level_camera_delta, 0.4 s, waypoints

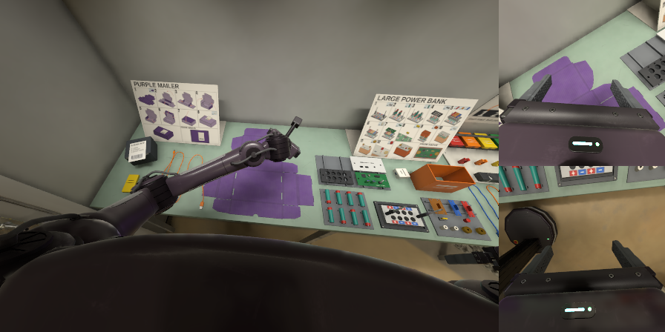R 597 508 11, 0 100 0, 100 0 -10, 110. L 144 520 435, 31 67 68, 76 26 -60, 110. Base. Head 6 58. Camera 724, 0 85 52, 100 0 0

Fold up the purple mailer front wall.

R500500500500500500500 L515528484508556504500 B500500500 E500500
